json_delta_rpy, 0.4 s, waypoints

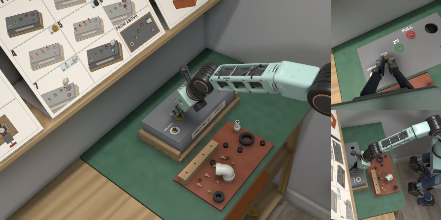R 660 290 922, 52 10 -85, 19 -98 0, 10. Base. Camera -160 704 1871, 64 -28 -71, -49 -87 -10

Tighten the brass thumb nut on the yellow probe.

{"arm": {"position": {"x": -0.2, "y": 0.0, "z": 0.1}, "rotation": {"roll": -0.1, "pitch": 0.0, "yaw": -32.6}, "grip": 0.00}, "base": {"forward": -0.2, "left": -0.1, "turn_left": 0.0}}
